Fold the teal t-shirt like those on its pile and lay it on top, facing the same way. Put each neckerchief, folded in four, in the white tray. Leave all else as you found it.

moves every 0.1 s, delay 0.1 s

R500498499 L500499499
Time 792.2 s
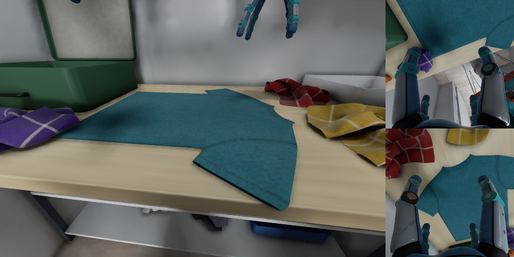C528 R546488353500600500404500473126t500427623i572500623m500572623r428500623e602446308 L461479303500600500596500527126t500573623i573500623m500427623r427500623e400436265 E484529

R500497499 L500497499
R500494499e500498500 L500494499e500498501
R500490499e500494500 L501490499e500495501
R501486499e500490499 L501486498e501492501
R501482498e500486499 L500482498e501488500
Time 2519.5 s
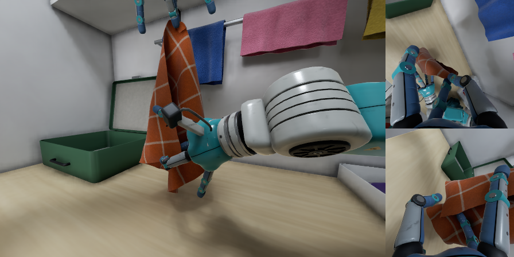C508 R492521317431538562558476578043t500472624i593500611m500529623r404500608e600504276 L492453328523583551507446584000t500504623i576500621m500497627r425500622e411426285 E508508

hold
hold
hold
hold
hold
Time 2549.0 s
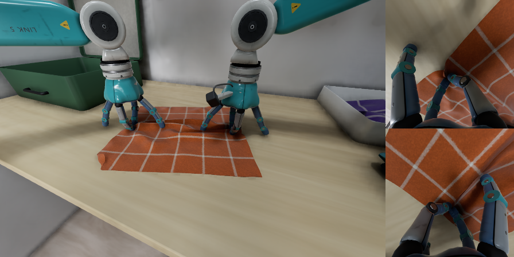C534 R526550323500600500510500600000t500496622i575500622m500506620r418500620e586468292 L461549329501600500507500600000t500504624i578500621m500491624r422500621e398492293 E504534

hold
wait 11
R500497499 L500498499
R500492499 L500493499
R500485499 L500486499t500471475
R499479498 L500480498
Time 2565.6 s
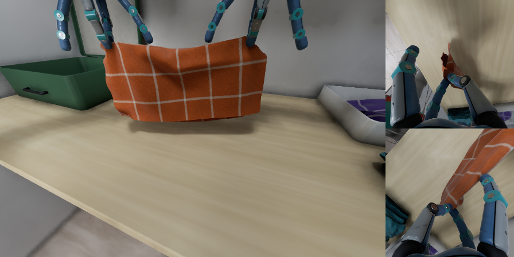C534 R527502324491599495525507597000t500498620i575500622m500506621r417500619e592443286 L461501329509599494483508598000t500504624i575500621m500491624r424500622e395462296 E504534

R502500521507503498500 L502500521507497500500
R501500521507503498500e492496501 L502500521507497500500
R501500521507503499500e492498502 L502500521508497501500
R502500521507503499500 L501501521508497501500
R502502521507503498500 L501502521507497501500
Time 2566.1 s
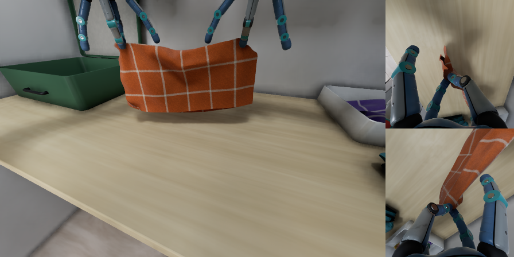C534 R528503336494600508531494595000t500498620i575500622m500506621r417500619e588443287 L462502342507599508477494597000t500504624i575500621m500491623r424500622e399462297 E504534

R501502520507502498500 L501502519506498501500
R501501517506502499500 L501501516506498500500
R501501512505502499500 L501500512505498500500
R500500508504501499500 L501500509504498500500
R500499505
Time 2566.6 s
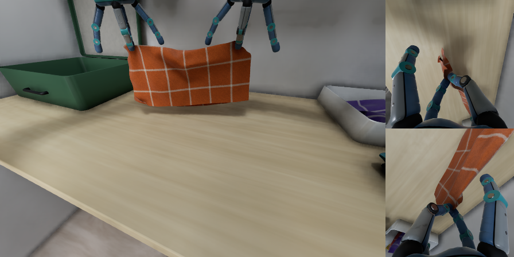C534 R528504347498598519535483592000t500498621i575500622m500506621r417500619e584445289 L463504352506598519473484595000t500504624i575500621m500492623r424500622e402462299 E504534

hold
hold
R500498498
R500498498500501500500
R500498499
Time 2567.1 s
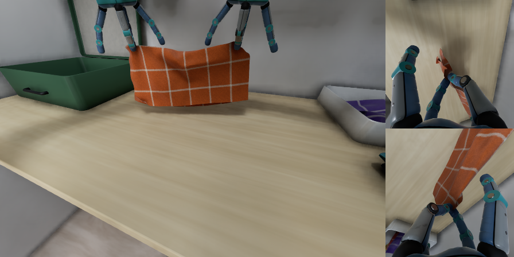C534 R528504348498598521535481592000t500498621i575500622m500506621r417500619e584445289 L463504354506598521472482594000t500504624i575500621m500492623r424500622e403463299 E504534

hold
hold
hold
hold
hold
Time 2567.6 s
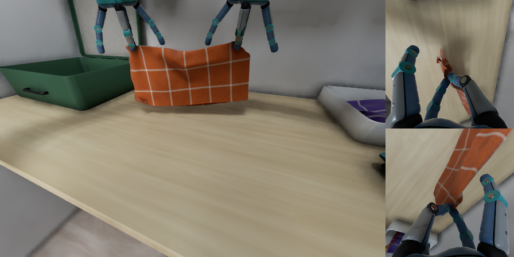C534 R529504348498598521535481592000t500498621i575500622m500506621r417500619e583445289 L463504354506598520472482594000t500504624i575500621m500492623r424500622e403463299 E504534

hold
hold
hold
hold
hold
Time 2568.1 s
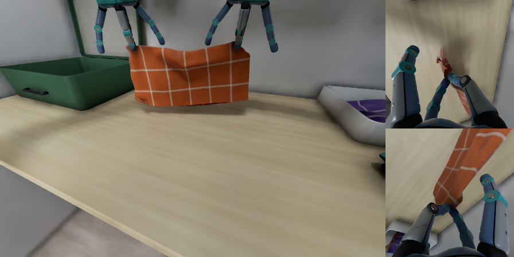C534 R529504348498598521535481592000t500498621i575500622m500506621r417500619e583445289 L463504354506598520472482594000t500504624i575500621m500492623r424500622e403463299 E504534

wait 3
R500503498 L500503499
R500509497501500500500 L500509498
R500514496 L500514496501500500500
R500516494501500500500 L499515493
R500514488502499500500 L499514488502501500500
R499512484 L499513484502502500500
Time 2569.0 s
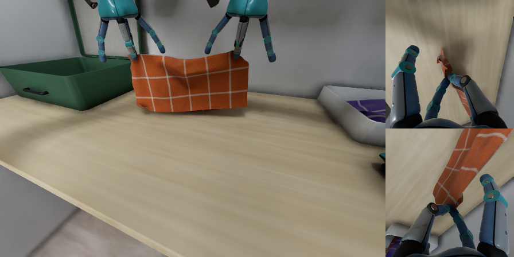C534 R528510347498598522535480592000t500498621i575500622m500506621r417500619e585447289 L463510352506598521472481594000t500504624i575500621m500492623r424500622e401465298 E504534

R499509479502499499500 L499509479502502501500
R498508476502498499500 L498508476502502501500
R498508475502497499500 L498508475502502500500
R498509475502497499500 L498509475502502500500
R499509477502498499500e505495497 L499510476502502501500
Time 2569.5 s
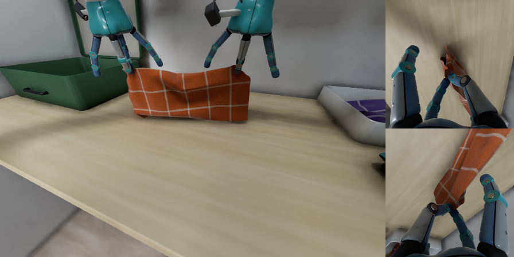C534 R528517336499597525531476592000t500498621i575500622m500506621r417500619e590446288 L462516341506597525476477594000t500504624i575500621m500492623r424500622e394469295 E504534

R499510478502498499500 L499510477501503501500
R498510478501497499500 L498510478501503501500
R498511477501497499500 L498511479502503501500
R498512478501497499500 L499512479502504501500
R499513480501496499500 L499512479501504501500
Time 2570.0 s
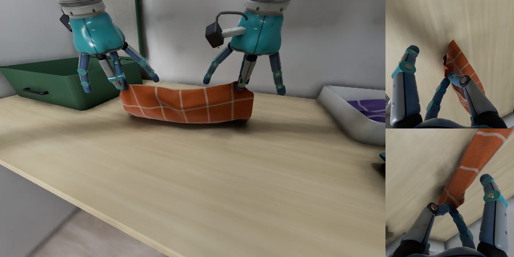C534 R527523324499596528526473593000t500498621i575500622m500506621r417500619e592445287 L461523329506596528481473595000t500504624i575500621m500492623r424500622e389471292 E504534

R499514481501496498500 L499514480501504502500
R499515481501497498500 L499515481501504502500
R498515481501497498500 L499516481501504502500
R498516481501496498500 L499516482501504502500
R499516482500496498500 L499516482501504502500
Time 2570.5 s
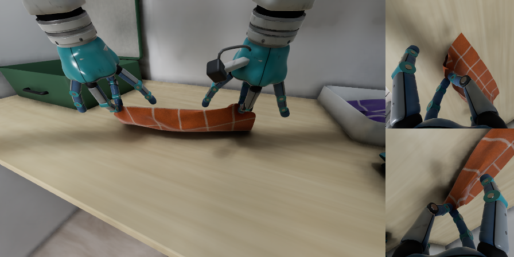C534 R526531313500595530520470593000t500498621i575500622m500506621r417500619e591448288 L460531319505595530489471595000t500504624i575500621m500492623r424500622e386476290 E504534

R499516483500497498500 L499516482500505502500
R499517483500497498500 L499517483500505503500
R499517483500496498500 L499517484501504503500
R499516485500496498500 L500516485500504502500
R499514487500497498500 L499514487500504502500
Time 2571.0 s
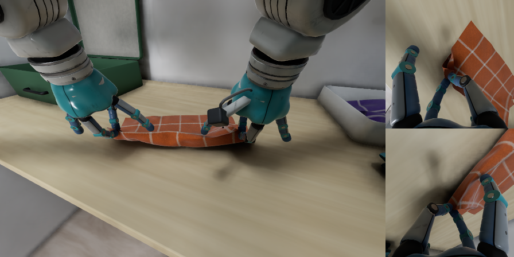C534 R525541304502595530512470595000t500498621i575500622m500506621r417500619e588454290 L460541310503595531498469595000t500504624i575500621m500492623r424500622e386482289 E504534

R499511490500498499500 L499511490
R499507493500498499500 L500508492500502501500
R500503496
L500500498
R500499499
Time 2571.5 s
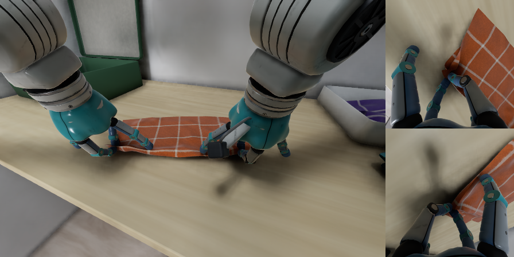C534 R525547300503595530507470595000t500498621i575500622m500506621r417500619e585458291 L459547305503595530504469595000t500504624i575500621m500492623r424500622e386486288 E504534

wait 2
R500499499
Rt500516486i503500499m500474477r496500497 L499498499t500476481i503500499m500532473r497500498
R500499498t500499497i509500495m500493493 L499498499499500500500t500495493i509500495m500512490r490500494
R500498498499500500500t500482502i515500491m500513501r491500493 L500498498t500515499i514500492m500489499r485500491
R500498498t500478503i513500492m500519503e500495500 L500498498499500500500t500518499i513500492m500482500
R500498498499500500500t500480503i510500493m500521504r492500494 L500498498499500500500t500521501i510500493m500479502r489500492
R500498497498500500500t500491501i506500496m500512502 L499498498499500500500t500510501i507500495m500488502r492500494
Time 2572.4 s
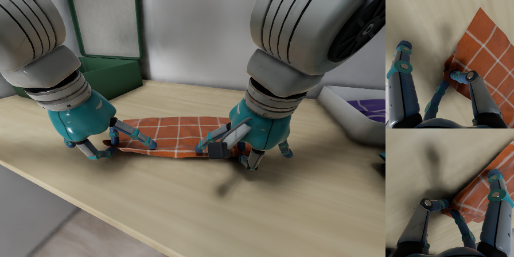C534 R525547299503596529508471595017t500484622i587500615m500514621r414500617e585457291 L459547304503596529504471596015t500515623i588500615m500487621r411500615e386485288 E504534

R500498498t500498500i504500497m500504501r495500496 L500498498499500500500i505500496
R500498498499500500500i503500498r497500498 L500498498498500500500t500499500i504500497
R500498497499500500500i503500498r496500497 L500498498
R499498498498500501500 L500497498499500500500m500501500
R500498498r496500497 L500497497499500500500
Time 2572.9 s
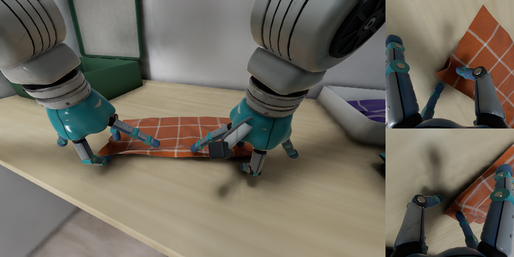C534 R525547298503596527508473596037t500475623i595500609m500525623r409500613e585457291 L459547304502596526503474596037t500525623i596500609m500475623r404500609e386485288 E504534

R501499498499500500500r497500497 L499498498499500500500
R500499498r497500497 L499499498499500500500
R500499498499500500500r497500497 L500499498499500500500
R500498498r498500498 L500498499499500500500
L500498499
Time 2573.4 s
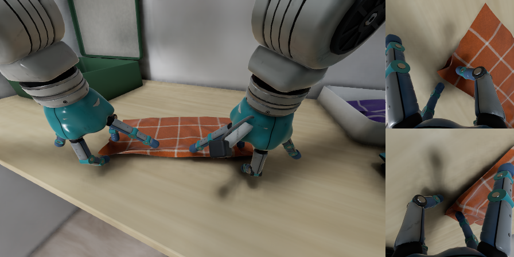C534 R525547297502597524508476597037t500475623i596500609m500525623r407500612e586457291 L459546303502597524504476597036t500525623i596500608m500475623r404500609e386485288 E504534

Rr498500498
Rr496500496
hold
R500498499m500498499 L500498499m500501500
R500493497498501500500t500504499i499500501m500493498r496500497 L500492497498502500500t500499500e500491502
R501486495495503501500t500500501i500500499m500499500r496500496 L499486496496503501500
R501481495493505502500t500501500r497500497 L498482495493505502500
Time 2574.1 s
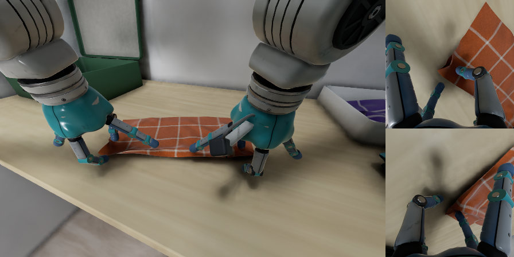C534 R525546297502597523508477597034t500476623i596500609m500523623r408500612e586456291 L459545302503597523505477597035t500524623i596500608m500476623r404500609e386483289 E504534

R500480496492507502500r498500498 L499480496492507502500
R500482500494511501500i502500498 L499481500494511501500
R500484504496515501500i502500498r499500499 L499484503496515501500
R498486508497516502500i502500498 L500486507497516501500
R498488512497516502500 L501488510497515502500
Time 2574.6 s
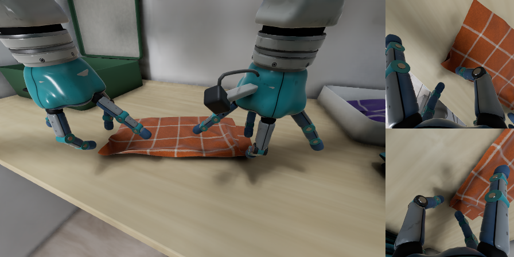C534 R525536296502599511526489596033t500477623i593500611m500523623r404500609e590451289 L458536302502599512523488597034t500524623i596500608m500476623r404500609e385475289 E504534

R498489515497515501500i502500498 L500489512497515502500
R498490516497516501500i502500498 L500490513497516501500
R498492517497516501500i502500498 L500491515497516501500
R498493518497516501500i502500498 L500492515497516501500
R498495518497515501500 L500494515497516501500
